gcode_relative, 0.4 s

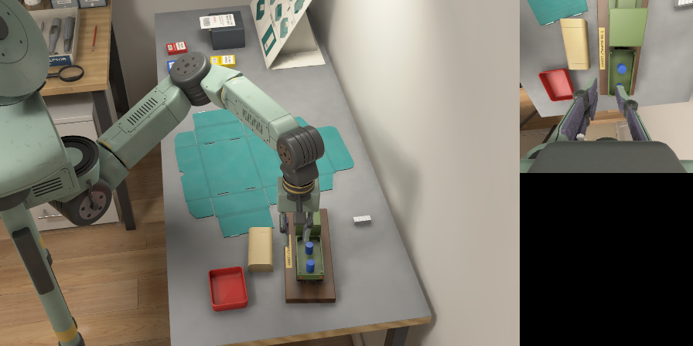R 610 -272 147, -1 0 -100, 88 -47 -1, 30. Base. Camera 145 -1025 1183, 33 64 -69, 88 -47 -2

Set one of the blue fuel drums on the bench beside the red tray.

G91 G1 X13.7 Y-33.3 Z-30.5
